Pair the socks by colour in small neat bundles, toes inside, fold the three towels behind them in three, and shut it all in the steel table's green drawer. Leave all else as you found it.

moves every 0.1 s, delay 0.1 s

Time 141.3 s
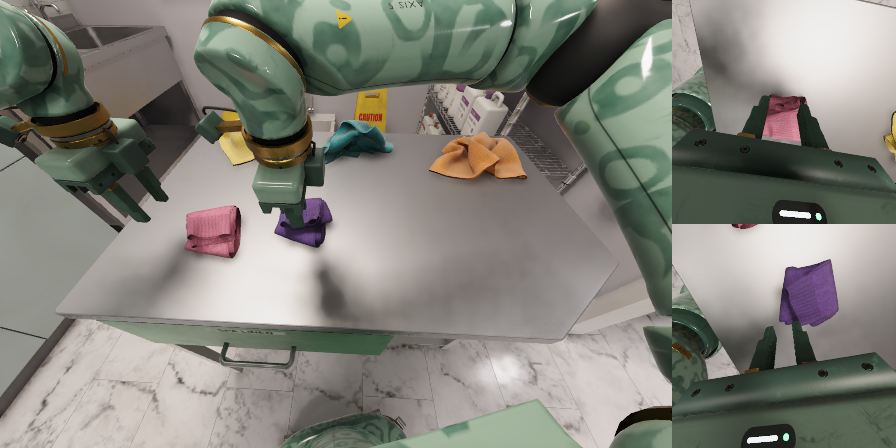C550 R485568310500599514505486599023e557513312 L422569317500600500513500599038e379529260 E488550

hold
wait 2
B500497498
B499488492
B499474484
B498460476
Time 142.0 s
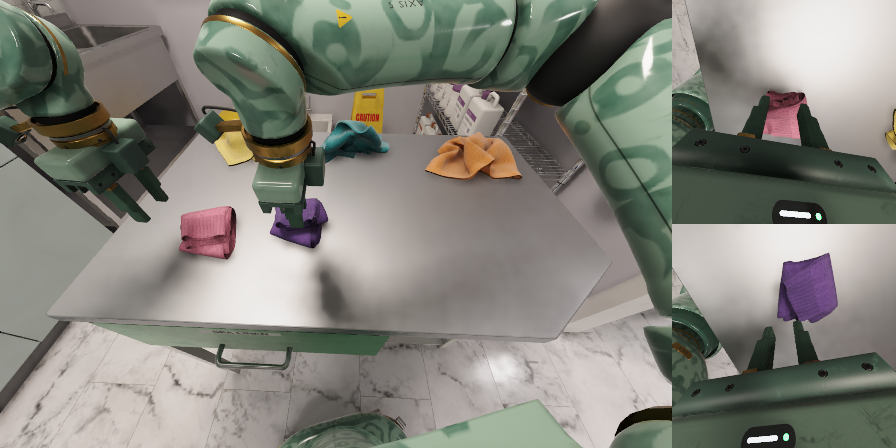C550 R486567310501599514505486599026e556513312 L422569317501600500513500599038e379529259 E488550

B497450469
B495442464
B495438461
B495437461
B496439462
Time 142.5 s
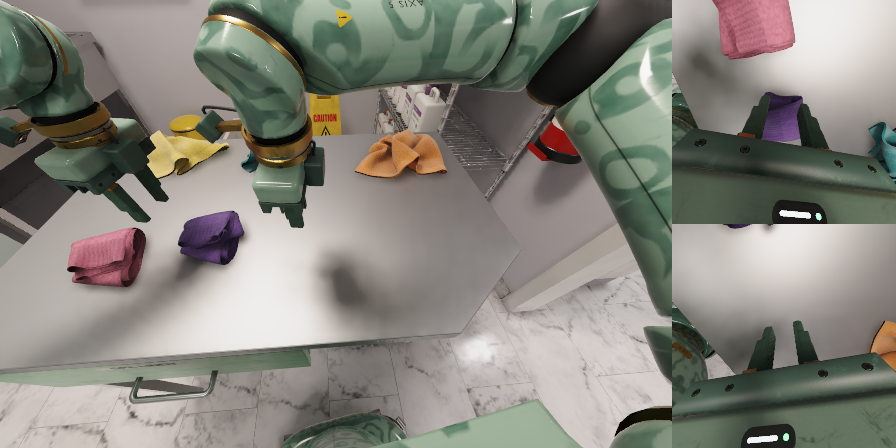C550 R485567310500599514505486599026e552513312 L422569317500600500513500599038e375529258 E488550

B496445466
B497454471
B497465478
B499478487
R498500499
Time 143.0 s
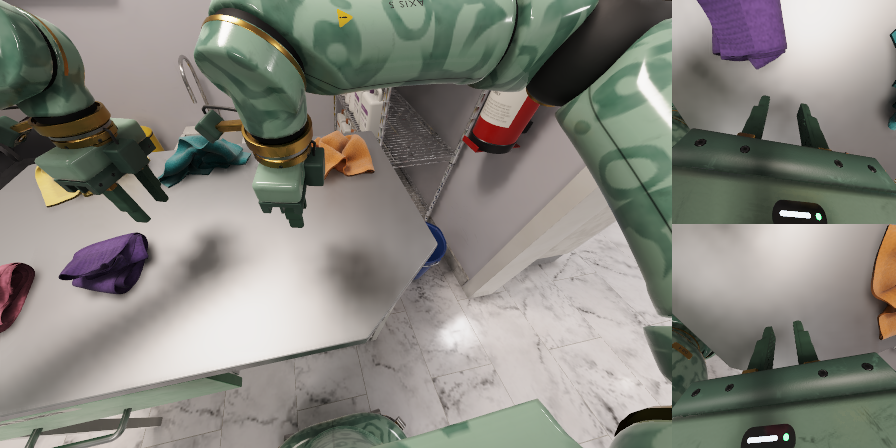C550 R485567310500599514505486599026e555513312 L422569316500600500513500599038e377529259 E488550

hold
hold
hold
hold
hold
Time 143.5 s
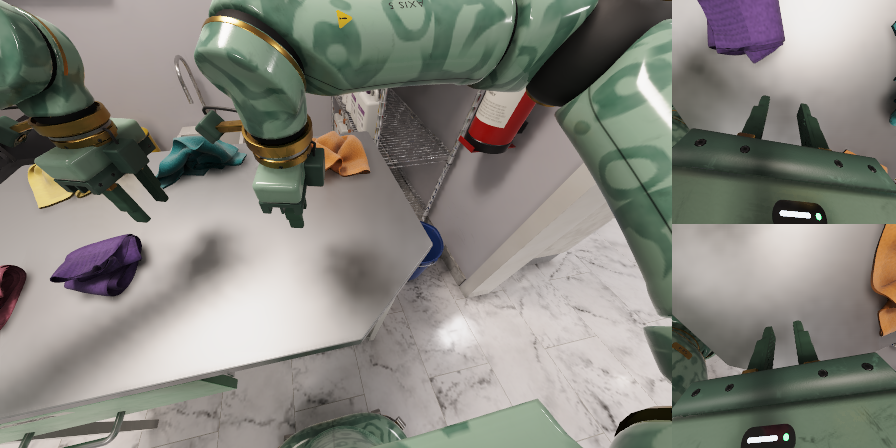C550 R485567310500599514505486599026e557513312 L422569317500600500513500599038e379529260 E488550

hold
R503498507500503501500 L502498505501504501500
R507496515499507502503 L505497511501509502500
R510495523498511502500 L508496517501514503500
R511495527498513502504 L509495520502517503500
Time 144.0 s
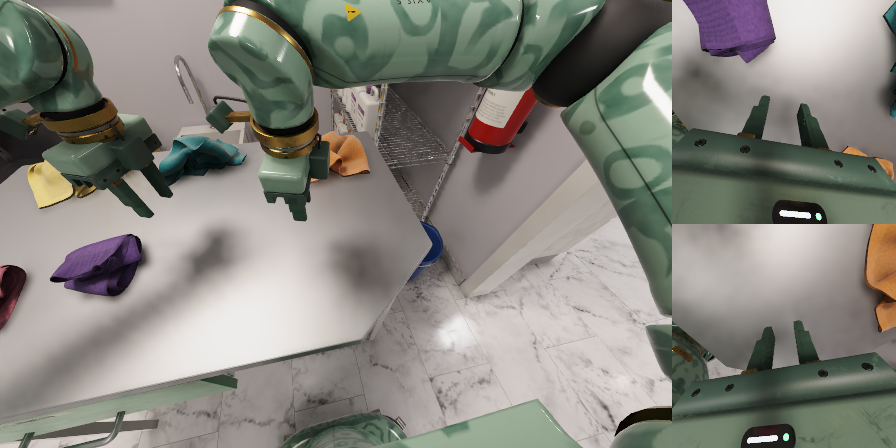C550 R487567314499599513512487599029e559513312 L423568320499600500521500598038e381529262 E488550

R512494528498514503500 L509495521503519503500
R512494528498514503503 L510496520503519503500
R512494527498514503500 L512496519503518504500
R512495526498514503500 L512496519503518504500
R512496525498515503500 L512496519503518504500
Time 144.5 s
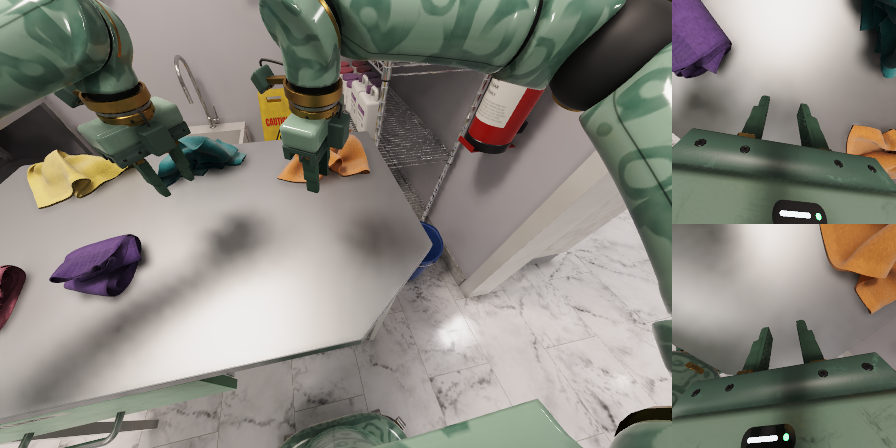C550 R493564329497600509536493593034e565515312 L428566330493600506552498585038e389531271 E488550

R511496524498514503505 L513497517502518503500
R511497522498514503500 L514497516502518503500
R512497522498514503500 L514498515503519504500
R512498521500515503500 L515498514503519503500
R511499521502515503500 L515499513504518502500
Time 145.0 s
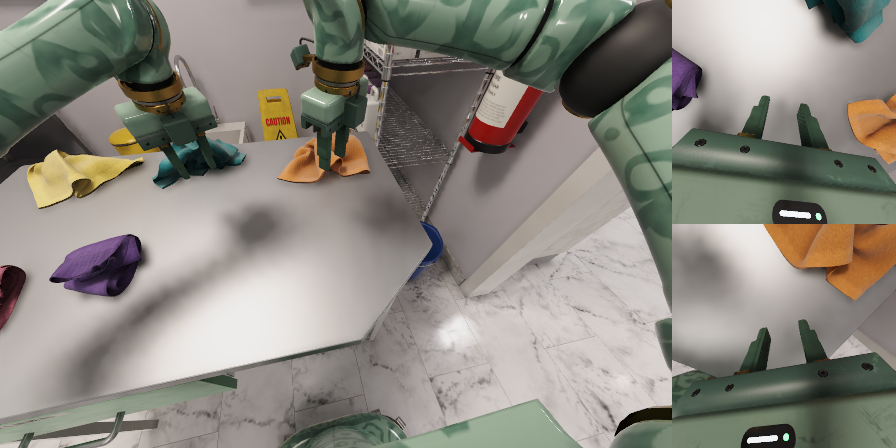C550 R499563341494600506559499581039e569516312 L435565339490599513577500563038e397533278 E488550

R511499521504516503500 L516499513504518501500
R511499520505516504500 L518500512504518501500
R511499519506516504500 L519499512505518501500
R511499519506516503500 L519499512505518501500e515516507
R510498519506516503500 L519499512505518501500
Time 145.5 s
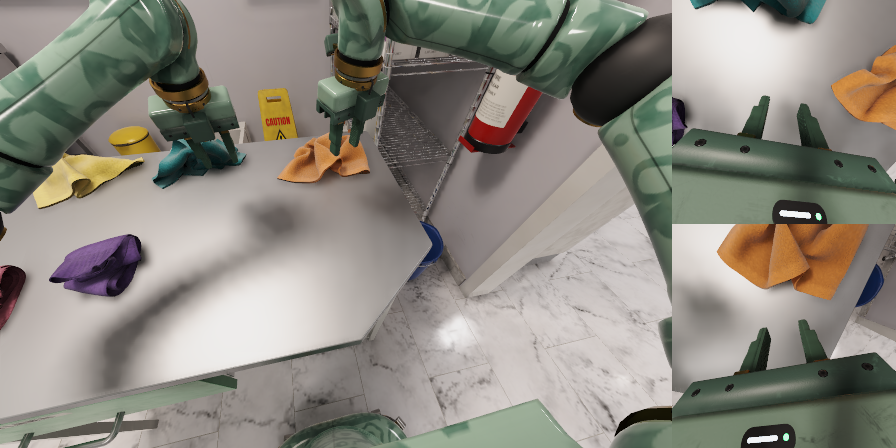C550 R505563352490598516580498560039e574519312 L444565346493597522594498535038e404539282 E488550

R511499518505516503500 L519499511504518501500
R512499518505516503500 L520499510504518501500
R511499517506516503500 L521499510505518501500
R510499514506515503500 L520499508505517501500
R509499512505513503500 L519499507504516500500
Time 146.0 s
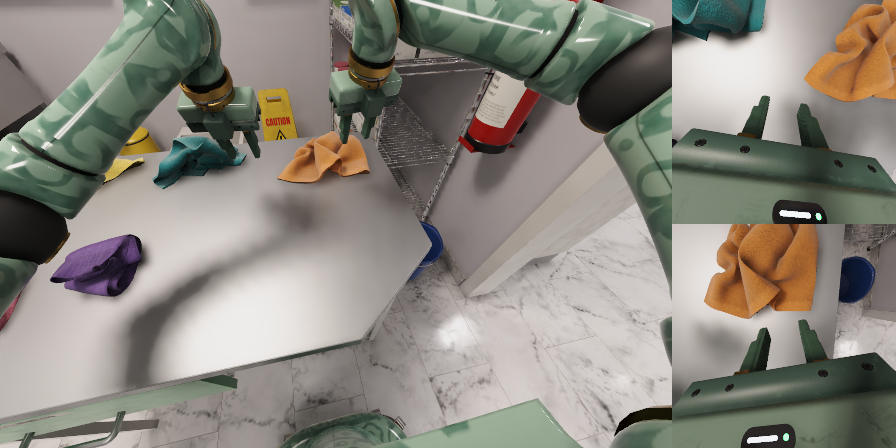C550 R510563362492596528594498534039e577520312 L455565352500595531600499502038e413545285 E488550

R508498509504511502500 L515499505503512500500
R506499506503508502500 L512500503502509500500
R503499503 L506500501
L502499500501502500500
R500499500500500500500
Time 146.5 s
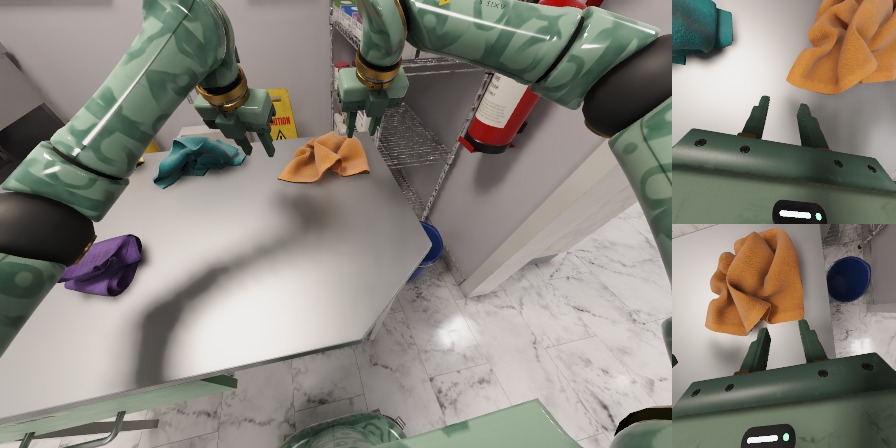C550 R513562365493594534598500520039e580522311 L460565354505594534599500486038e417548287 E488550

R500499499
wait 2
E507499
E526496
E545492
E551491
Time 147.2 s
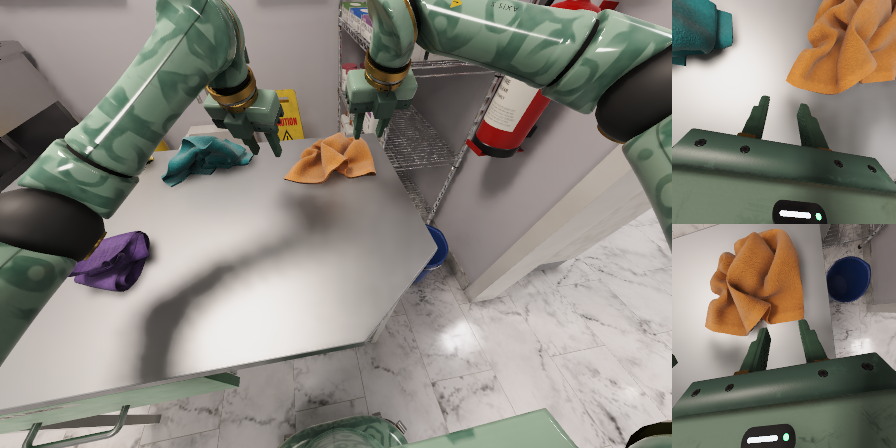C550 R520563364495594534599500515039e584522307 L467565356507594534598500480038e420549291 E491550

E537494
hold
hold
hold
hold
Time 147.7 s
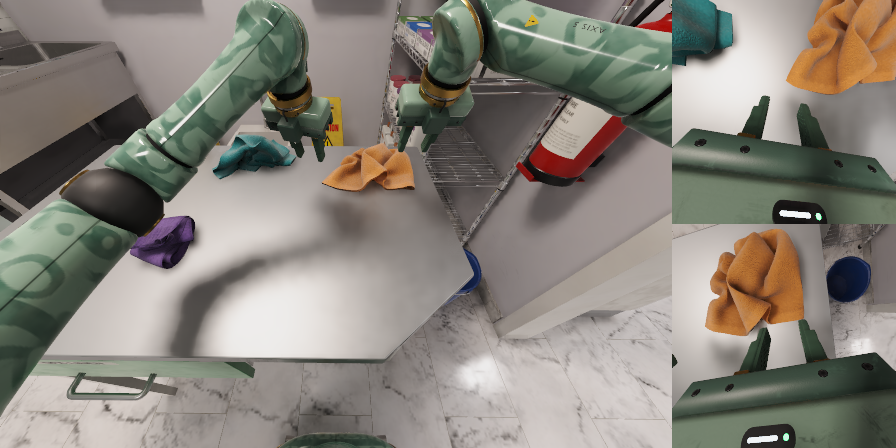C548 R541563359500594534600500500039e595522293 L487566359512594532594500465038e430549302 E500548

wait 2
R494498520506501500500
R489496541512501500500
R486496550514500499500
R487495551515500499500
R487495551515500500500
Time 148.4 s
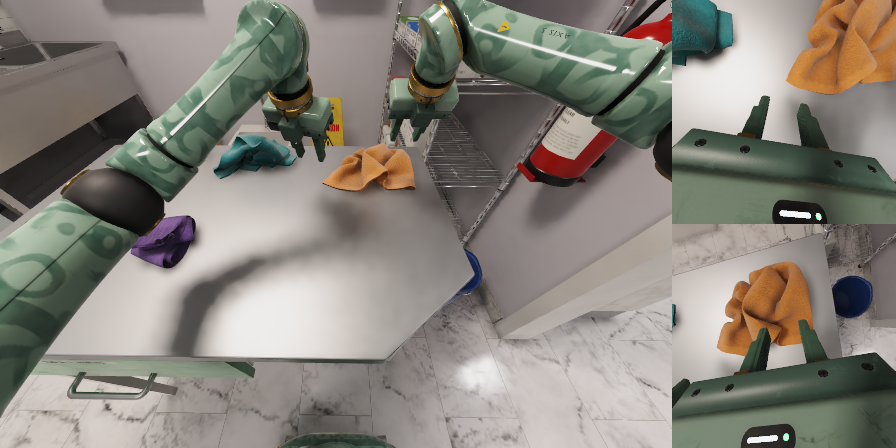C548 R538562373501589546600500499039e588524296 L487566359512594532594500465038e431549302 E500548

R487495547514500500500
R491496530510500500500
hold
R501498501
hold
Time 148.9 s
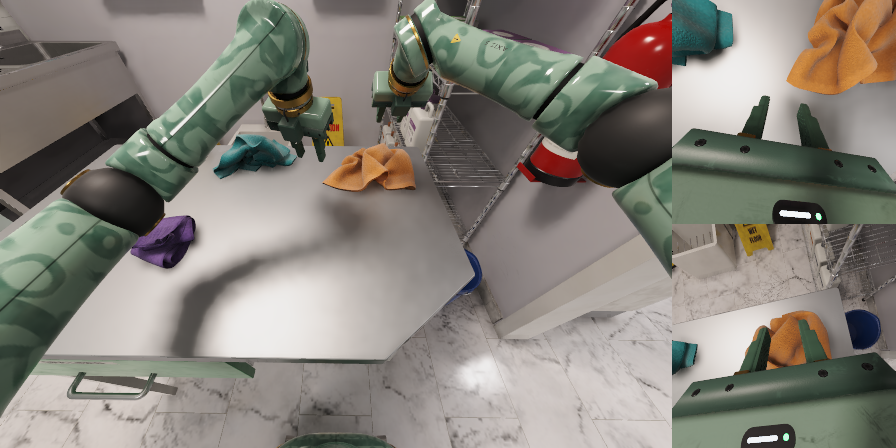C548 R533561391501579561600500499039e576527300 L487566359512594532594500465038e431549302 E500548

hold
B502500500
B505500500
B508500500
B511500500
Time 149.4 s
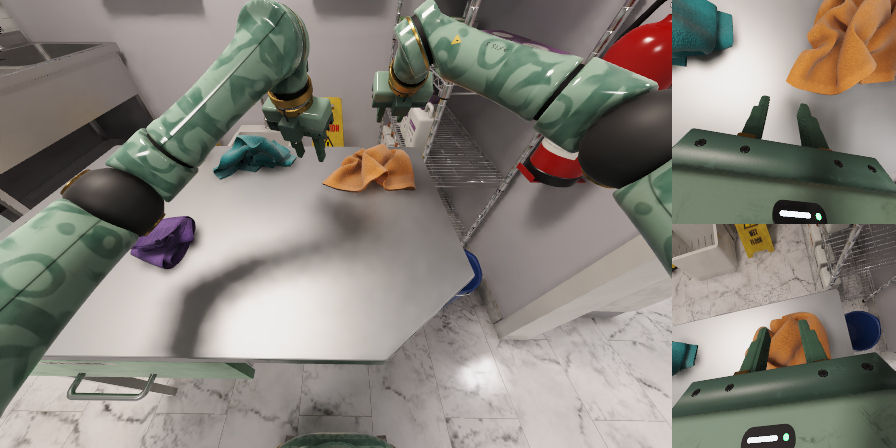C548 R533561391501579561600500499039e576527300 L487565359512594532594500465038e430549302 E500548

B514500500
B515500500
B515500500
B514500500
B513500500
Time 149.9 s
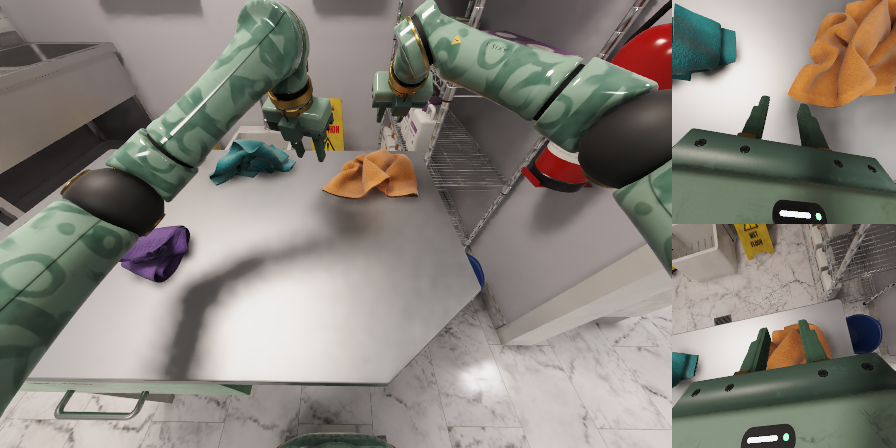C548 R533561391501579561600500499039e576527300 L487566359512594532594500465038e431549302 E500548

B510500500
B507499500
hold
hold
hold
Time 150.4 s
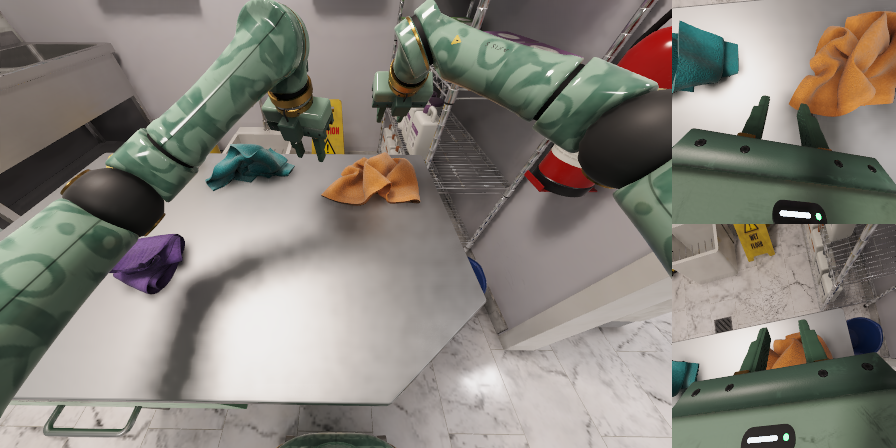C548 R533561391501579561600500499039e576527300 L487566359512594532594500465038e430549302 E500548

R499499499
hold
hold
hold
R503498495499499500500 L500499499499496500500
R506497490498498500500 L500500498498491500500
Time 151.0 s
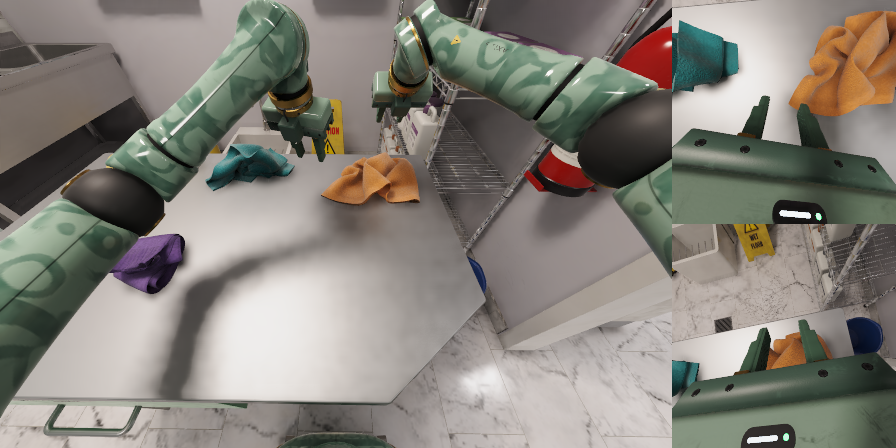C548 R533561391501579561600500499039e576527300 L487566359512594532594500465038e431549302 E500548

R509496485497498500500 L500500498498486500500
R510495482497498500500 L500500498497483500503
R511495481496497499500 L500500498496482499500
R511496481496497499500 L500501497496483499500
R511496481496497500500 L500502497496483500500
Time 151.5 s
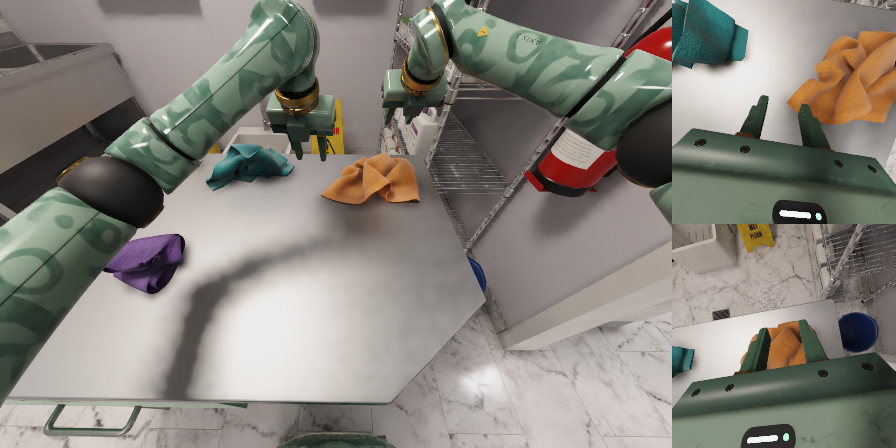C548 R537559384499582557600499503039e584525298 L487566359505595530599498489041e432545303 E500548

R511496481496497500500 L501502497497482500500
R511496481496497500500 L502502497497482499500
R510496481496497500500 L501503498496482499500
R510497481496497500500 L501503498496482500500
R510497481496497499500 L502503498496483500500
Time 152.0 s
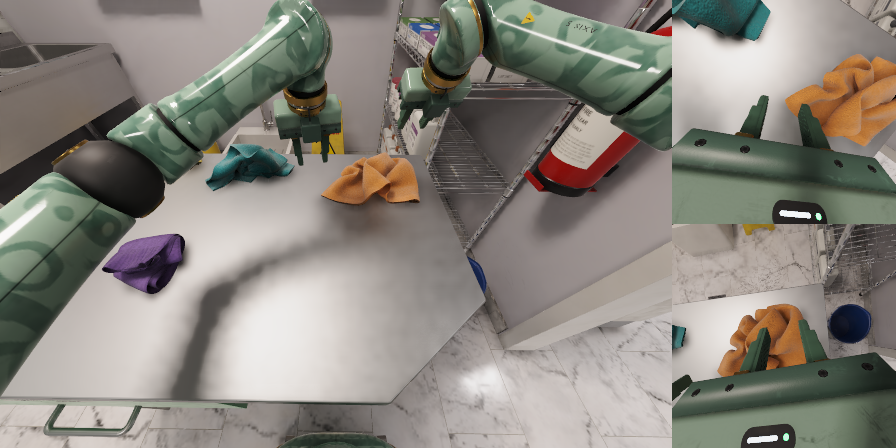C548 R543557374496586552600500508039e594524293 L487568358498597523598497522041e435540303 E500548

R510497480496497499500 L502503497497483500500
R510498480495497500500 L501503498497482499500
R510499481495497500500 L502503498496482499500
R510498481496497500500 L503504498496482499500
R510499480496496499500 L503503498497482499500
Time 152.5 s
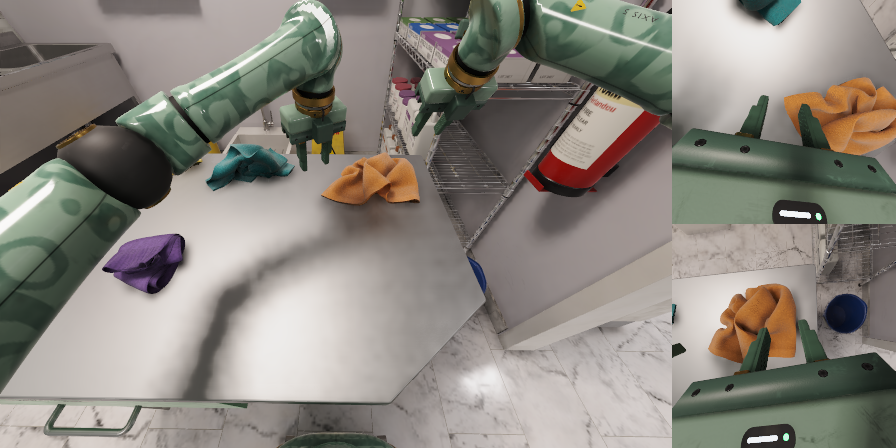C548 R548557364494589545599500514039e601522289 L488570357493599515586499552041e440536303 E500548

R509499480497495499500 L503504498498483499500
R509500481497495499500 L503504498499483499500
R509500481497494499500 L504505499499482498500
R509500480496494499500 L504506499499482497500
R509499480496494499500 L504507499499482497500
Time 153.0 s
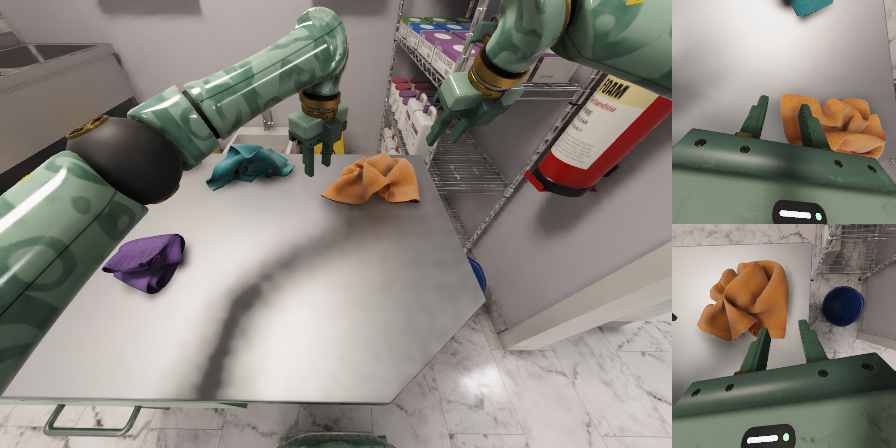C548 R553557354492592539597499522039e608522283 L490572356491599508565499576041e444534303 E500548

R509499481497494499500 L504507499499482498500
R509500481497494499500 L505507499500482498500
R509500480497494499500 L505508499500482498500
R509500479497494499500 L505509499499482498500
R508500480497494499500 L506509500499483497500
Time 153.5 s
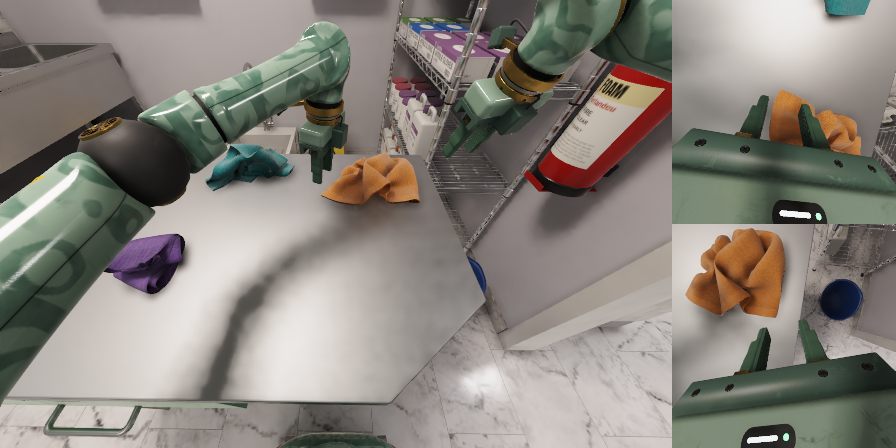C548 R558557344489594533594499533039e615522278 L492577356494600505536498593041e446535303 E500548

R508500480497494499500 L506510500499482497500
R508500480497494499500 L506511500499482498500
R509499481497494499500 L506511500499482498500
R508499482497494499500 L507510500500484498500
R507500483497495499500 L505508500500486498500
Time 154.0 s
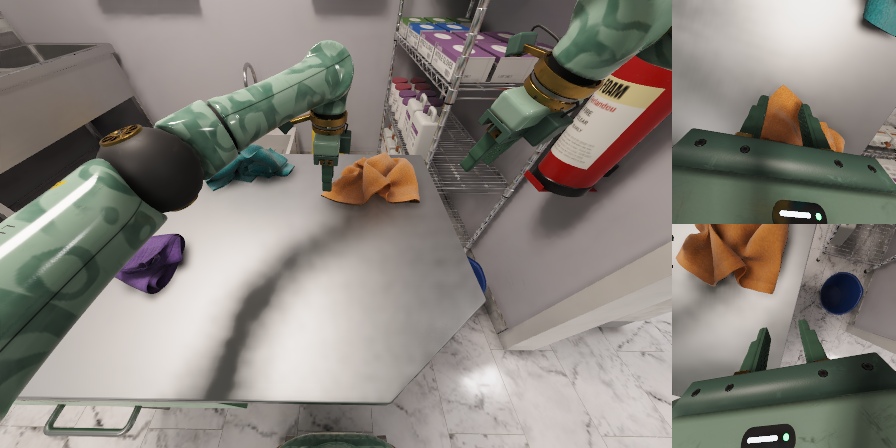C548 R562557334487595527590500543039e620522271 L496582357497600501504499600041e450537303 E500548

R505500486497496499500 L504507500500488498500
R504500489498497499500 L503505500500491499500
R502499494 L501503500500495499500
hold
L500499499500500500500
